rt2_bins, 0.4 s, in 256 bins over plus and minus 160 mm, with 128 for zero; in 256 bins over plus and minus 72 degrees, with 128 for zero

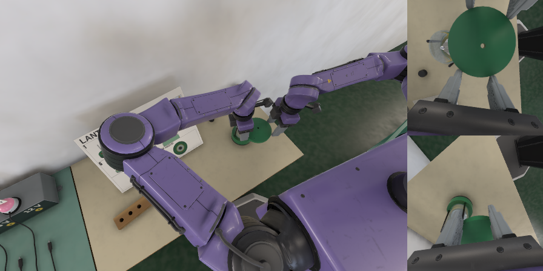R 360 -77 189, 3 12 -99, -96 26 0, 50. L 392 44 189, -3 -12 -99, -97 24 0, 50. Base. Camera 120 299 814, 44 -16 -88, -39 -92 -3

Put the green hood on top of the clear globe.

0 167 127 126 128 128 128 121 167 128 126 128 128 128 121 128 128 128
